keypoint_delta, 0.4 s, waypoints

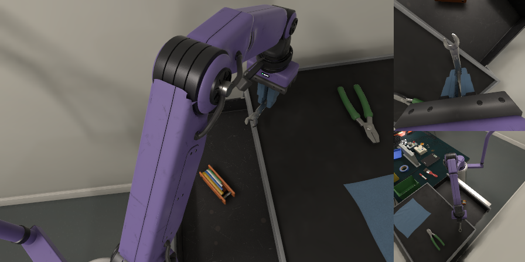R 104 536 407, 1 100 0, -78 0 63, 13. Camera 1553, -11 85 52, 99 12 0

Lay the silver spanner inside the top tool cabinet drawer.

R433502485494501517506501484
